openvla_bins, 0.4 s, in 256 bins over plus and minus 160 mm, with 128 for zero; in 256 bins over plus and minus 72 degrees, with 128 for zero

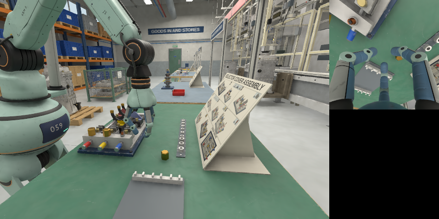R -73 73 527, 1 96 29, 100 0 -2, 34, tips 0 -25 146, 22 12 146, -22 13 146. Base. Camera 1120, -2 -96 -29

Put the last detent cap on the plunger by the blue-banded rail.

161 144 123 127 54 105 60 128 128 128 128 128 128 128 128 128 128 128 128
